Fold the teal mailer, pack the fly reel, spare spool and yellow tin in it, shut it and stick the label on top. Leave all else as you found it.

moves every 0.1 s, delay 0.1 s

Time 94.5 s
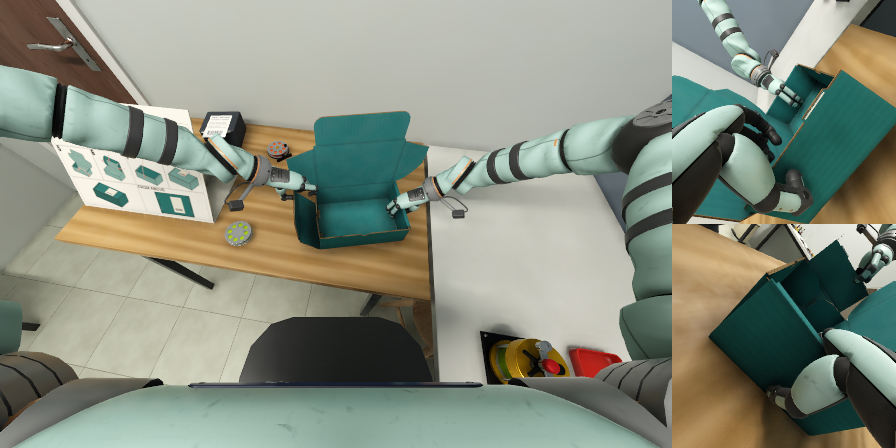C560 R545642338486599508401486493003t513532602i518548604m504549604e596545301 L481615336519596518402520497021t515483589i513435591m505463563e406527302 E500553

L544499502t500502501
L537504502t500502501
L527508502t499503501
L516509502t499502501
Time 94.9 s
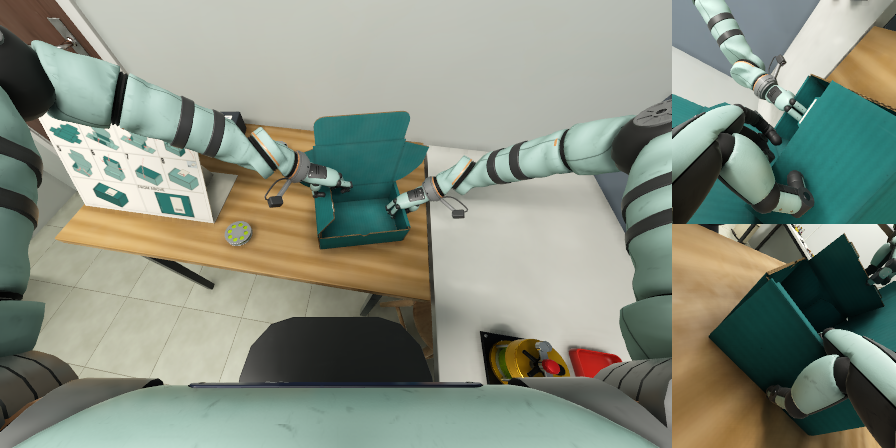C560 R545642338486599508401486493003t513532602i518548604m504549604e596545301 L500614336519597518402520497023t516485589i513435591m505463563e419528308 E500553

L502501501t499502501
L490490500
R499512499500500496500 L481482499500501498500t498501501
R499511499501500494500 L473478499500501496500t498500500
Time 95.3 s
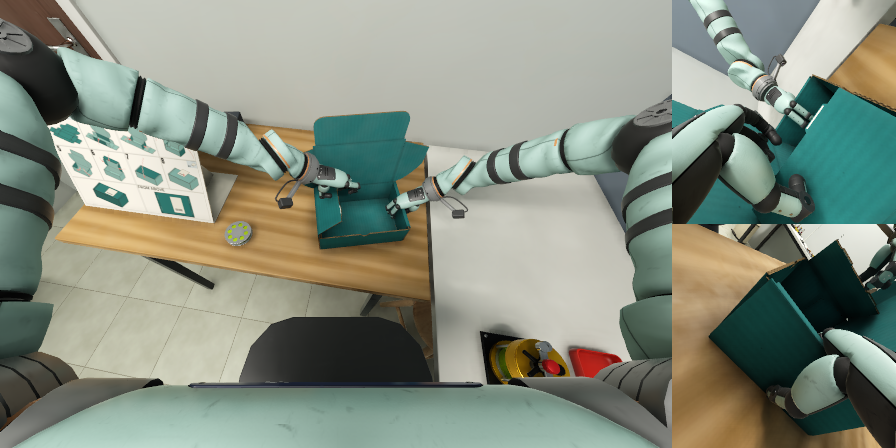C560 R545642338485599508401486493003t513532602i518548604m504549604e596545301 L502614336519596518402520497026t515487590i513435591m505463563e420529308 E500553

R500511499501500495500 L461479498500501494500
L450482496500502492500
L445488494501502491500t499499500
L443493494501502490500t500499500
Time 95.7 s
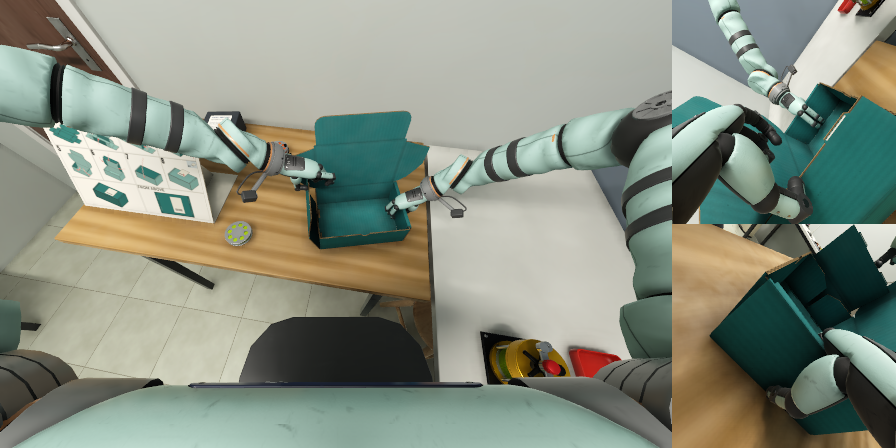C560 R545642338491599508401492493003t513532602i518547604m504549604e594542301 L487605335528594518404529499026t513487591i513435591m505463563e404524300 E500553

L442498495500502490500
L444503495500502490500t501500500
R501510499 L451510495500502491500
L460515496500501493500
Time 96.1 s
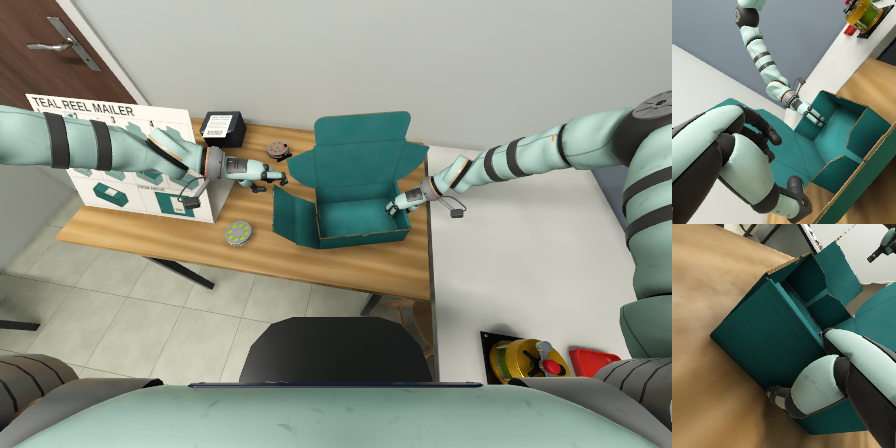C560 R545642338492599509401492493003t513532602i518547604m504549604e594542301 L462604333543588519410543502025t513487591i513435591m505463563e386528286 E500553

L477511498
hold
hold
hold
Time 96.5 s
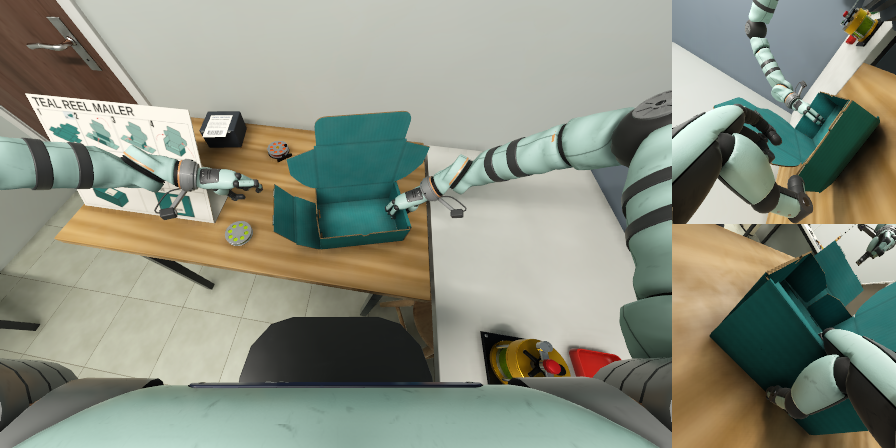C560 R546642338492599509401492493003t513532602i518547604m504548604e595542301 L451608332549585519413549503025t513487591i513435591m505463563e381533282 E500553

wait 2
Lt500500501i500499502
Lt501504506i500494508m499500509
Lt502512512i501485513m499492527
Lt500519512i503481511m498468540
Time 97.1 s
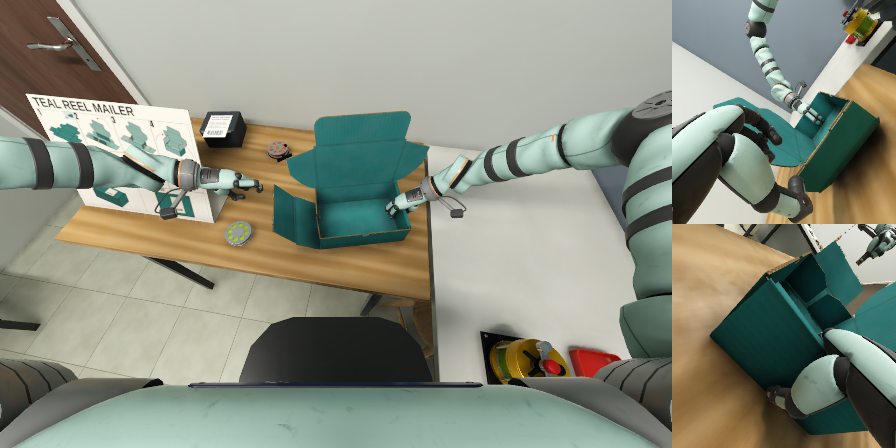C560 R545642338492599509401492493003t512532602i518547604m504548604e594542301 L451608332548586518413549503027t513487592i513433594m505464564e381533282 E500553

Lt500520507i504486505m499449533
Li502494501m499454517
Lt499506499i502497499
Lm500489499
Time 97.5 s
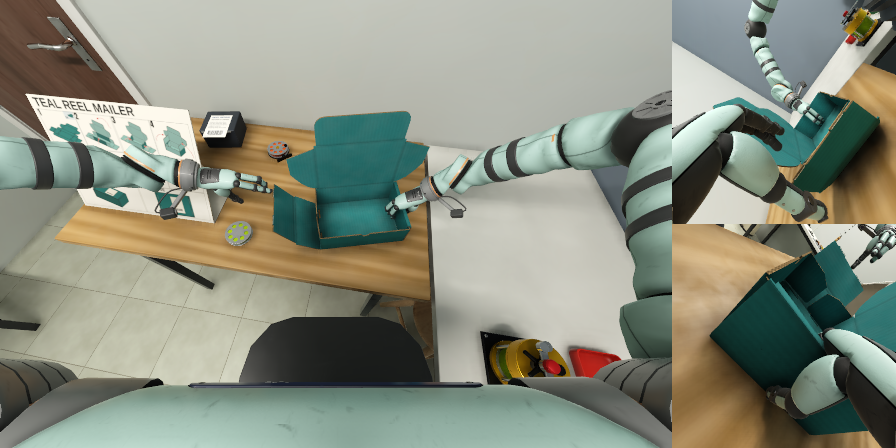C560 R545642338492599509401492493003t512532602i518547604m504548604e594542301 L451608332548586518413549503078t514509604i516414605m504421606e381533282 E500553

Lt499501500
L496504499t499491501i501504500m500506500
L487515496t499486501i500509500m500513500
L486528494500499499500t500484501i500510500e498516501
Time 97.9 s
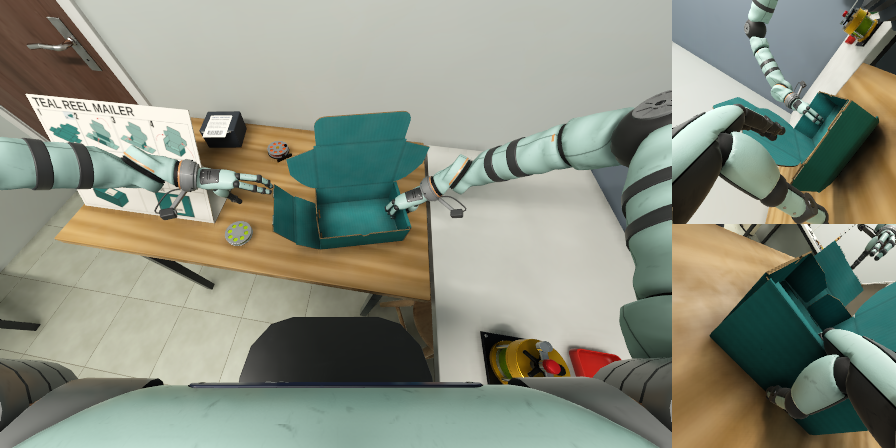C560 R545642338492599509401492493003t512532602i518547604m504549604e594542301 L450609331548586518413549503081t513509603i517415605m503411605e381533282 E500553

L495541492500498499500t500489500i500506499m500512500e501526506
L507545492500498500500i500506499m500505500e504531509
L515540495500498501500i500503500m500505500e507530511
L523522499500499498500i500504500
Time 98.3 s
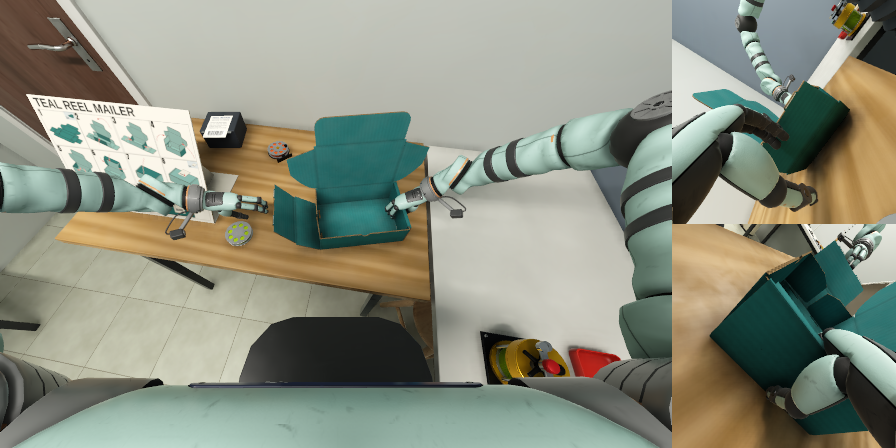C560 R546642338492599509401492493003t512532602i518547604m504548604e594543302 L448625328549585519413550501055t513493604i517425606m503426605e381544284 E500553

L535496503501501491500t500495500i501500500
L542481506502502486500t499500500i500501500
L540483506502503484500t500501500
L540488505502502486500i500501500
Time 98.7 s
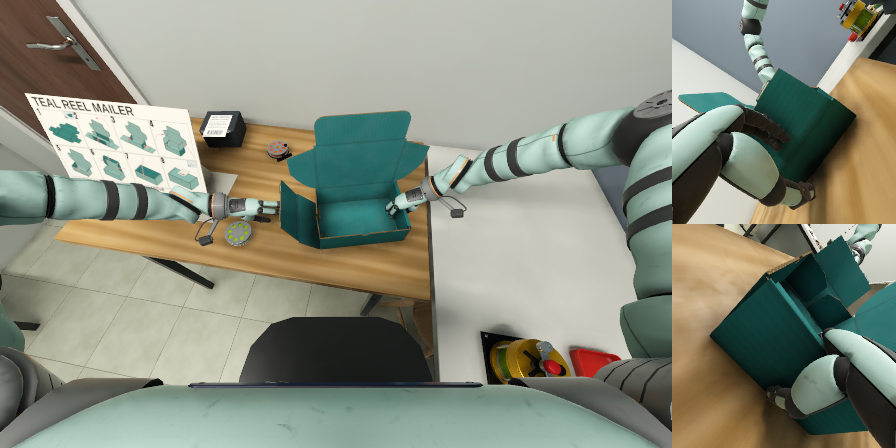C560 R545642338492599509401492493003t512532602i518547604m504548604e594542301 L462627329559578520420560502049t513490604i518428606m504429605e385552288 E500553

L544488506501501492500
L545493506500500498500e520508516
L540504505500500501500
L530511503500499503500
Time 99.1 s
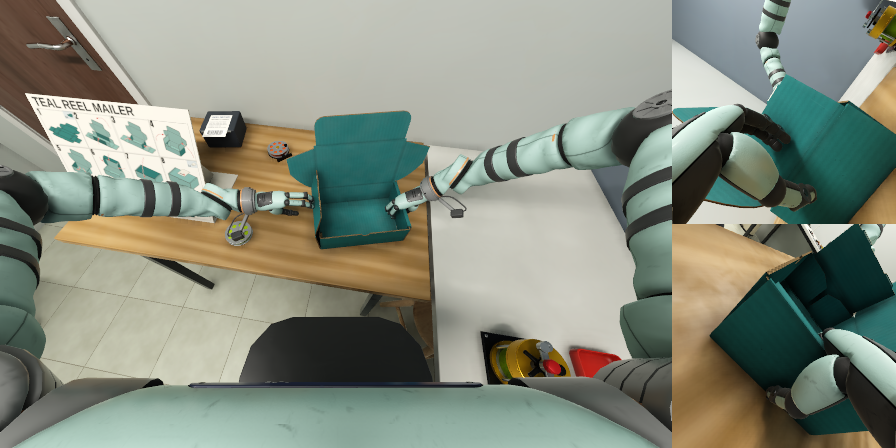C560 R546642338492599509401492493003t512532602i518547604m504548604e594542301 L481622331569570519429570505050t513492604i518430606m503429605e392559294 E500553

L519513502500499504500
L511514501499499507500i500498500
L507514500499498512500
L505514500498497515500
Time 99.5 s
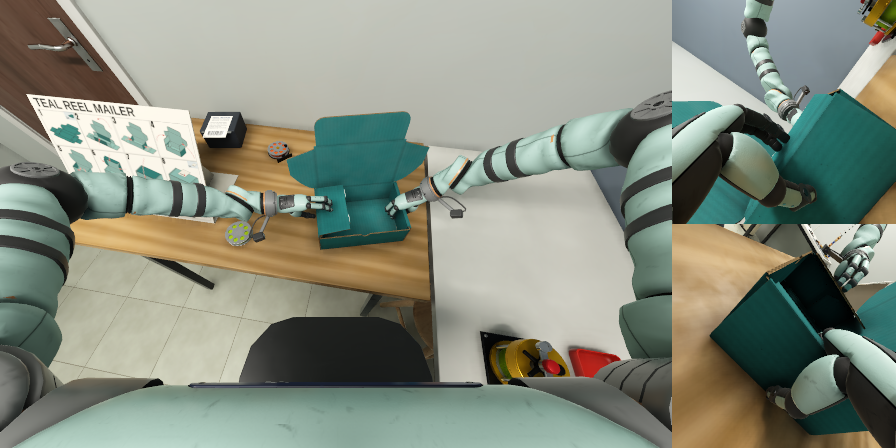C560 R545642338492599509401492493003t512532602i518547604m504548604e594543302 L490628332565574519424565504051t513493604i518428605m503429605e398563298 E500553

L503516500498497516500
L503515500499498513500
L506508499499499507500i500502500
L506502498
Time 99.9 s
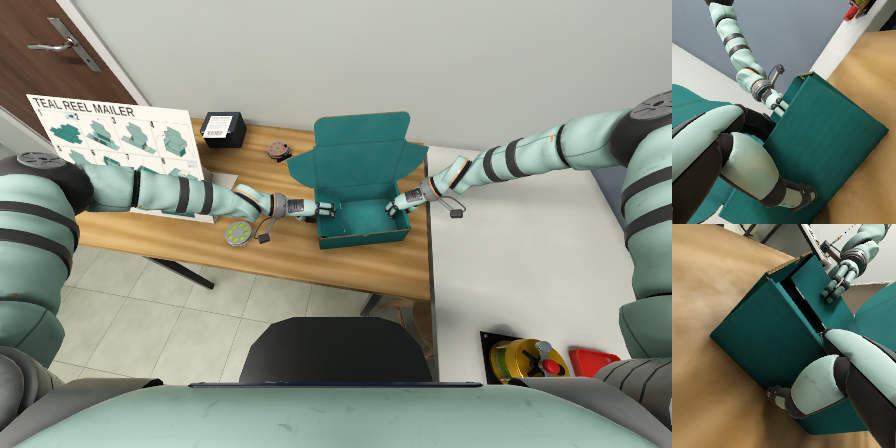C560 R545642338492599509401492493003t512532602i518547604m504548604e594543302 L491635332547586520412548500052t513493604i517427605m503428605e401561300 E500553

Li501503500
hold
L501500500t501498500i501503500
hold
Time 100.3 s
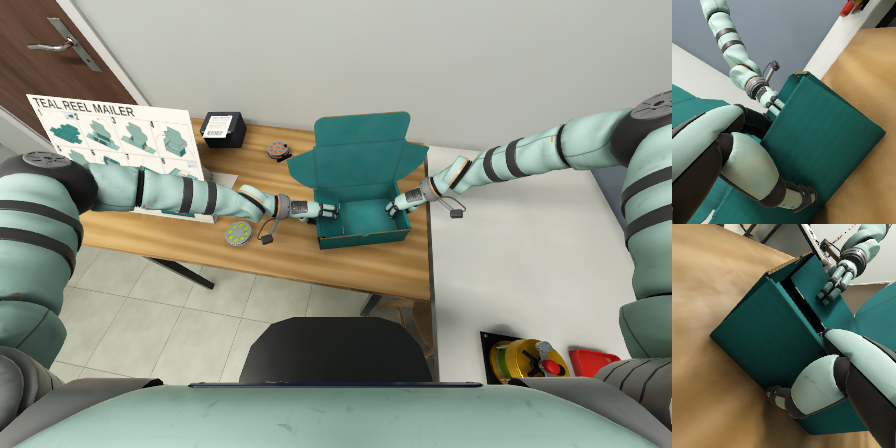C560 R545642338492599509401492493003t512532602i518547604m504548604e594543301 L492636331545587520412547499053t512494604i518428605m503428605e402561300 E500553

L501501501499499502500t500499500i500501500m500505500
L501503501498499507500
L501505501497499510500m500505500
L501505502496498511500t501490500i500507500m500502500
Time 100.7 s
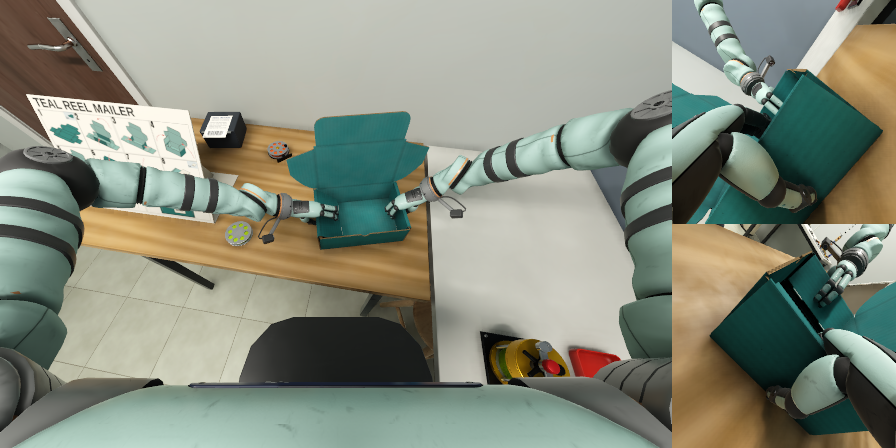C560 R545642338492599509401492493003t512532602i518547604m504548604e594543302 L492637331540590518409541497051t512493604i518428605m503431605e403560301 E500553

L501505502495498511500t501479498i499514499m500505499
L500505501496499511500t502470494i499519497m500508498
L500504501496499511500
L501504502495499511500t503473492i500517496m500510498
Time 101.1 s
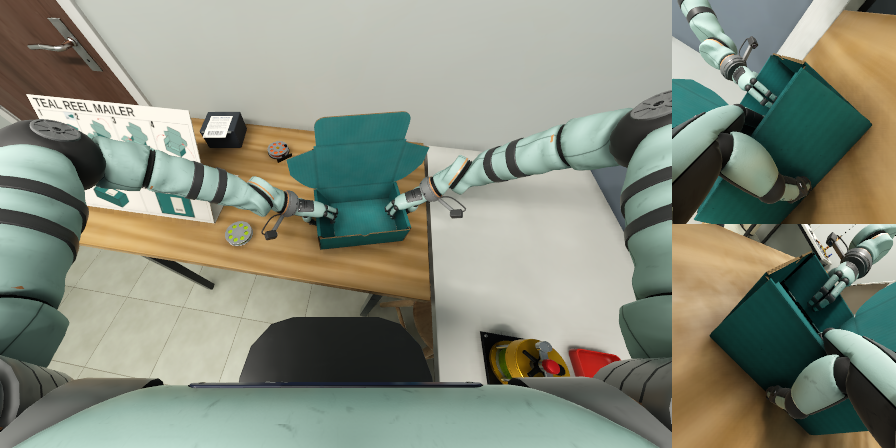C560 R546642338492599509401493493003t512532602i518547604m504548604e594543302 L491640331524596513403525493031t512482604i517440604m503437604e410553305 E500553

L503503502496499509500t503475492i500513497m500509499
L502502501498499506500t503477492i500512497m500508499
L500502500
L499502500
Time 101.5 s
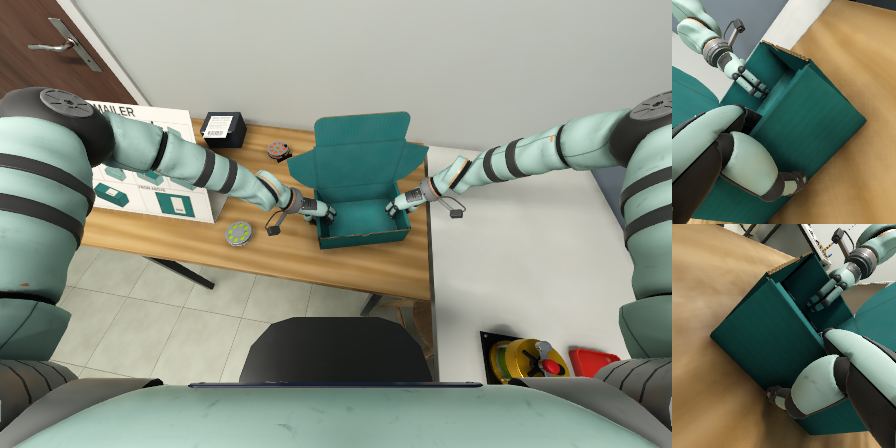C560 R545643338492599509401492493003t512532602i518547604m504548604e594543302 L490640332512599510401513490021t513478603i518444604m503443603e417546309 E500553

L498502500500501499500
L497502500i499513496
L497502500500500499500
L496503500500500498500
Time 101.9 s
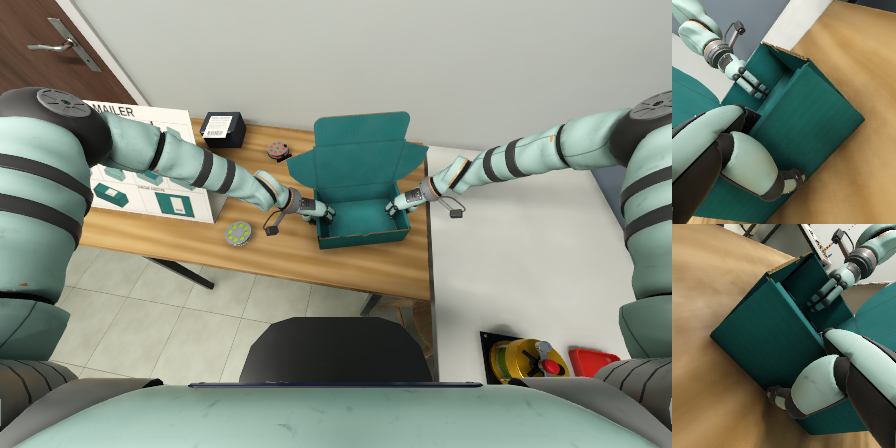C560 R545642338492599509401492493003t512532602i518547604m504548604e594543302 L489640332514599510401514491021t513476603i518442604m503442604e417546309 E500553

L496502500t502481494i499516496m500508498
L497502500500500499500
L497502500500500499500
Lt502483494i500518495m501510497
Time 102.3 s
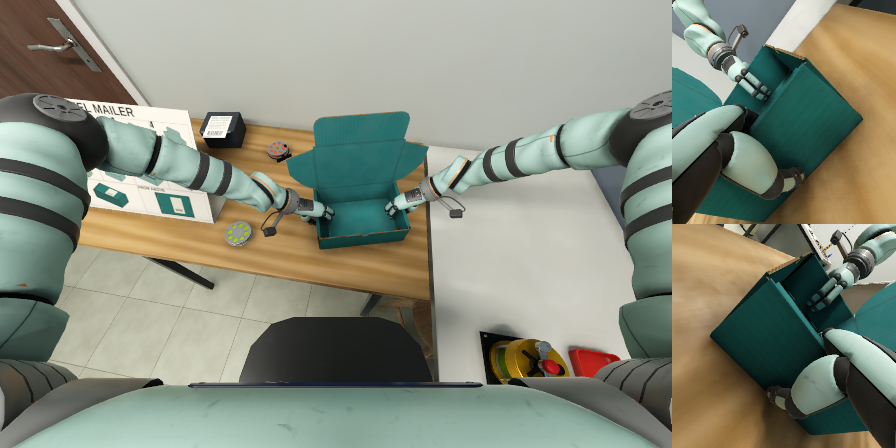C560 R545642338492599509401492493003t512532602i518547604m504548604e594543302 L489640331517598510402517491021t512474603i517440605m503440604e414547308 E500553

hold
hold
L496501500501500497500
L495500499501500494500
L494500499501501492500
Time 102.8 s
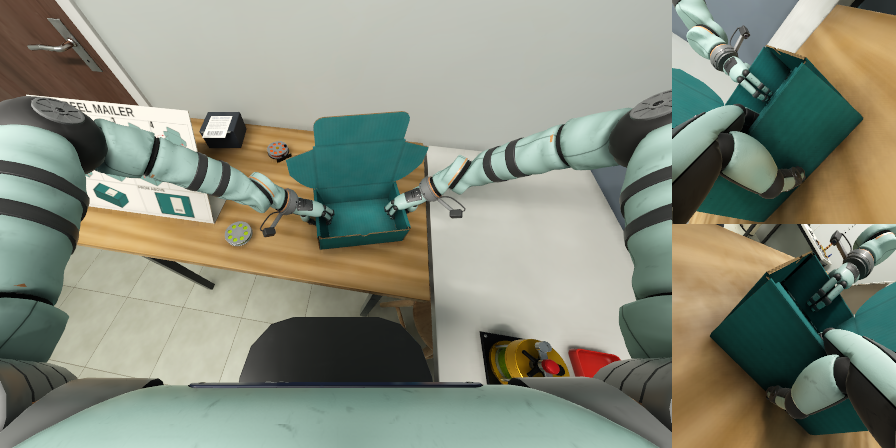C560 R545642338492599509401492493003t512532602i518547604m504548604e593543302 L488640331519598510402520491021t513473603i518440605m504440605e412548307 E500553

L495499500501501492500t502485494m500511495
L496498500501501493500
L496499500501500493500
L497499500501500495500t501488496
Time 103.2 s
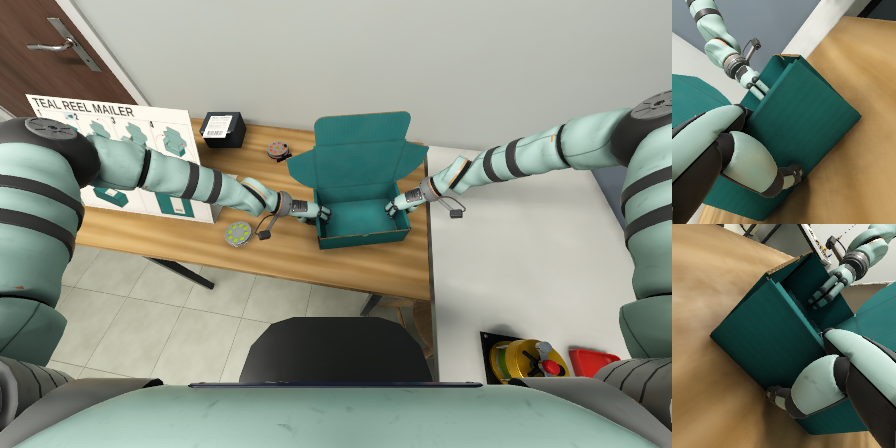C560 R545642338492599509401492493003t512532602i518547604m504548604e594542301 L488640331530595511405530493015t513471602i518443605m503443604e408553305 E500553

L497498500501501496500i499514495
Lt502487495
hold
Lt502486495
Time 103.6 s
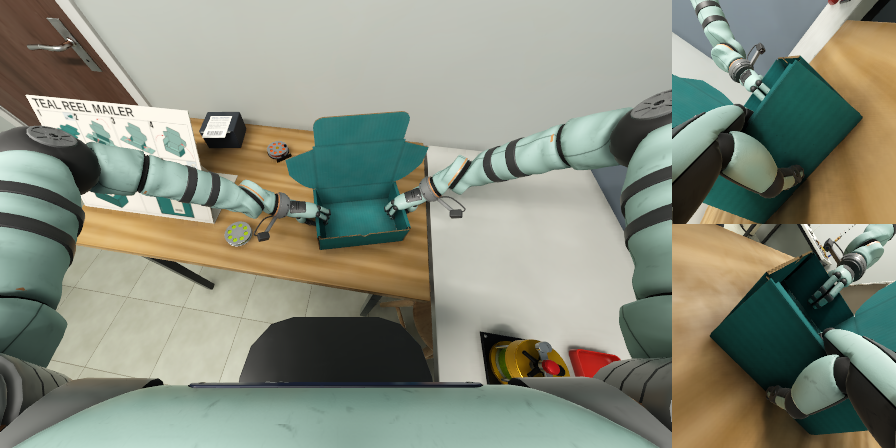C560 R545642338492599509401492493003t512532602i518547604m504549604e594542301 L488640331533594511406534493015t513472603i518444604m503444603e407554304 E500553

hold
Lt501490496i499510497m500505498
L502496500500500498500t500496499i500503499m500502499
L507494501500500499500t500501500i500499500m500499500
L508492501500500497500i500498500m500498500
L507492501501500495500t500499499i500497500m500497500
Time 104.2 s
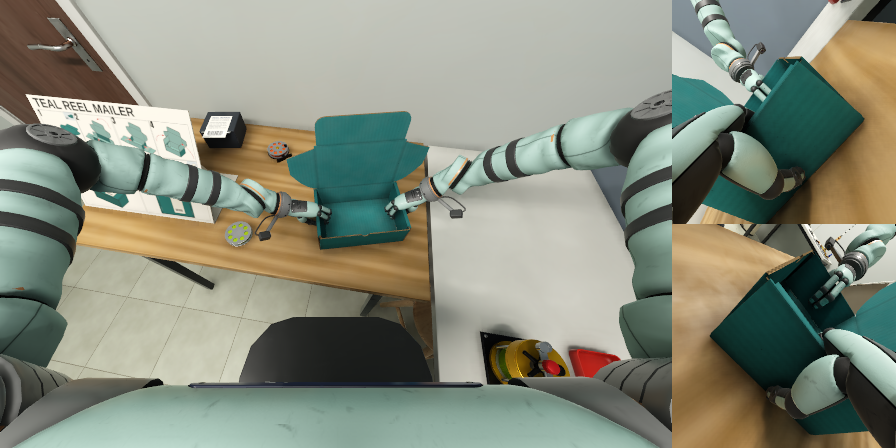C560 R545642338492599509401493493003t512532602i518547604m504548604e594542301 L489639331532594511406533493018t513475603i518445604m503444603e408554304 E500553

L506494501t500498499i500497500m500497500
L505495501500501499500t500501499i500494500m500494500
L506498501499500505500t500505500i500491501m500490502
L507501501499499511500t500505501i500490501m500489502
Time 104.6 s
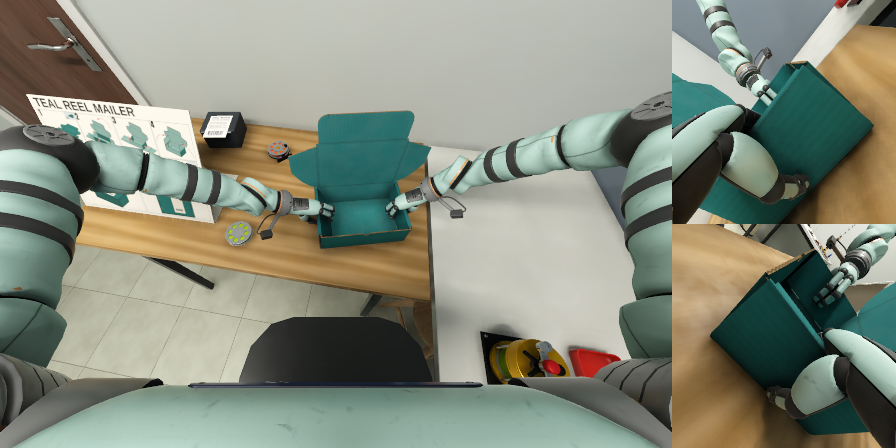C560 R546642338492599509401492493003t512532602i518547604m504548604e594543301 L491637332536593512407537493031t513483604i518439605m503439603e407554304 E500553

L507503501498499514500t500504500i500492500m500494501
L505504501498499515500t500502500i500495500m500499500
L503503501499499511500m500503500
Lt500498500i500500501m500500501
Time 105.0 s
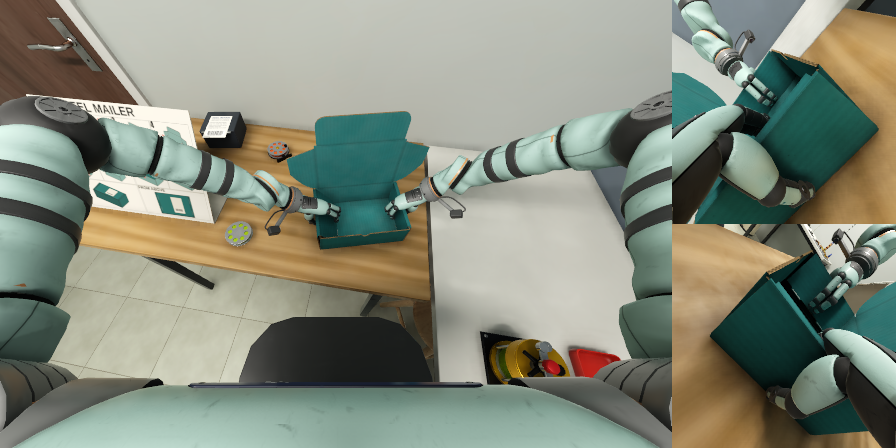C560 R545642338492599509401492493003t512532602i518547604m504548604e594543301 L492639332517598510402518491048t513490604i518428605m503430605e416547308 E500553

Lt500490500i500506500m500501500
L500499500t501481497i500512499m500504499
Lt502472494i499518497m500508498
L502502500499500504500t502471492i499516497m500508498
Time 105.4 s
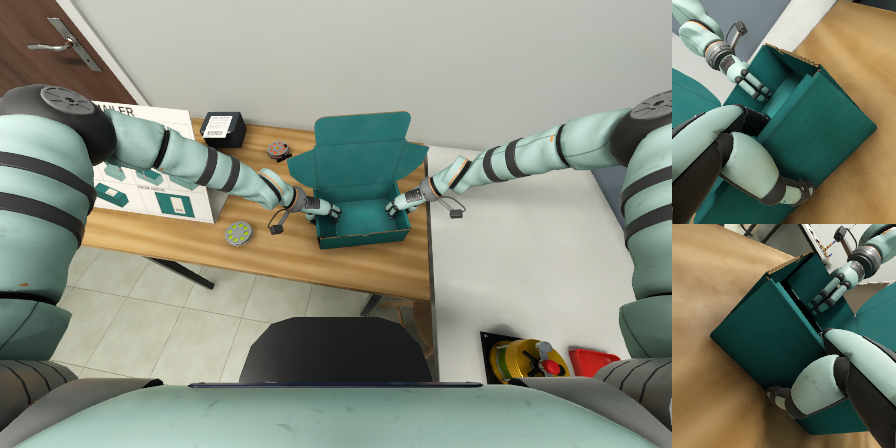C560 R545642338492599509400493493003t512532602i518547604m504548604e594542301 L492639332513599510401514491043t513487604i518432605m503432605e418545309 E500553

L503504500499500507500t502470491i499514497m500509499
L503502500t502471490i500509498m500508499
L503501500t502472491
L502501500500500498500
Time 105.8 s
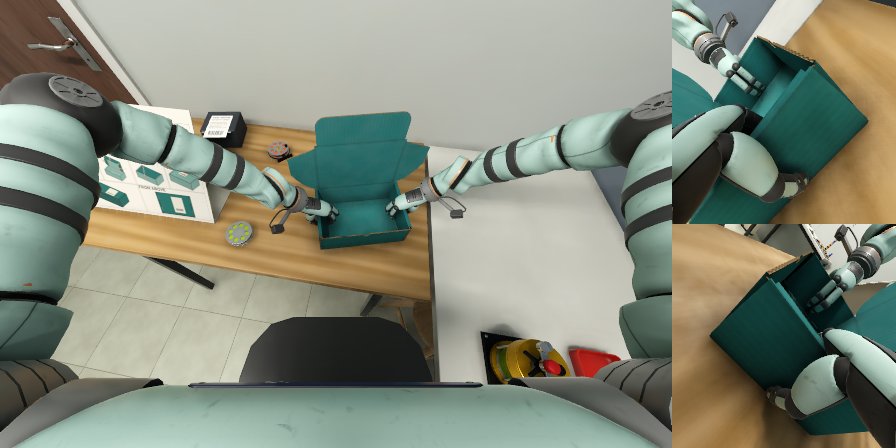C560 R546643338492599509400493493003t512531602i518547604m504548604e595543301 L491640332506599509401507490022t513479603i517446603m503442603e422543310 E500553

L500501500500500497500t503475491m500501500
L499502500500501496500
L500502500t502479492i500507498
L500501500500500497500i500508498m500502499
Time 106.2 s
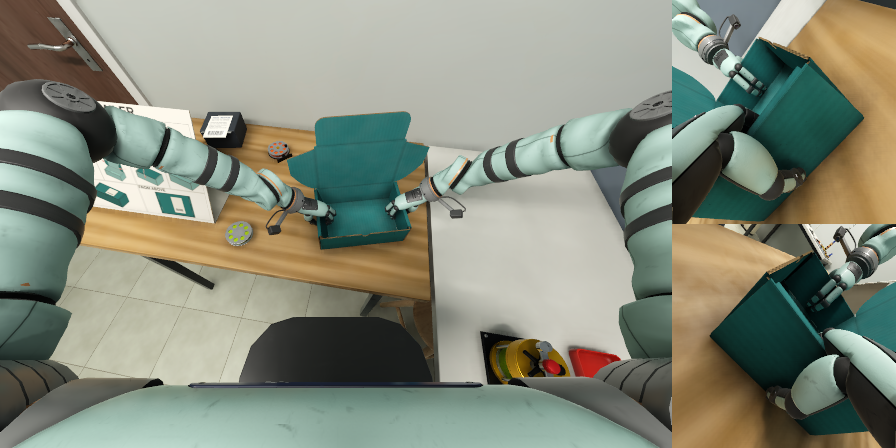C560 R546643338492599509400493493003t512531602i518547604m504548604e594543302 L490641332510599509401511491018t513474603i517444604m503444603e419544309 E500553

L499501499i500509498m500503499
L499501499500500498500t502478492i500514496m501509498
L499501500501501497500i500515496
hold
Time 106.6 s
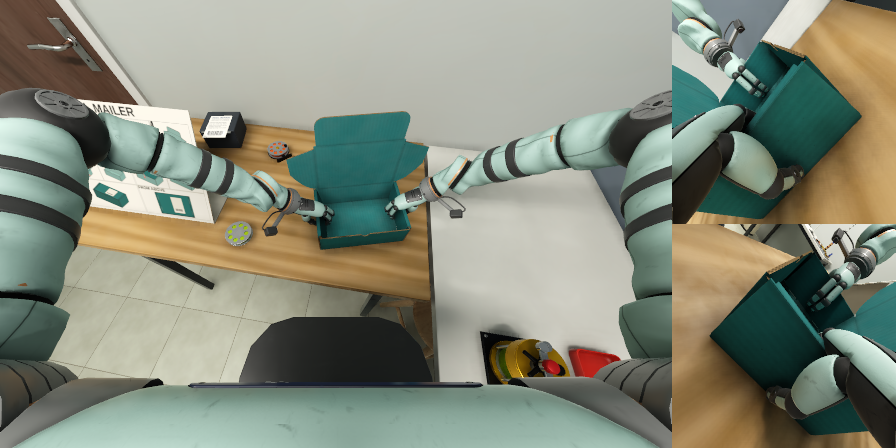C560 R545643338492599509400493493003t512532602i518547604m504548604e594543301 L489641331513599510401514490016t513472602i517443604m503443603e416546308 E500553

L501501499500500498500
Lm500508497
L501501500
hold
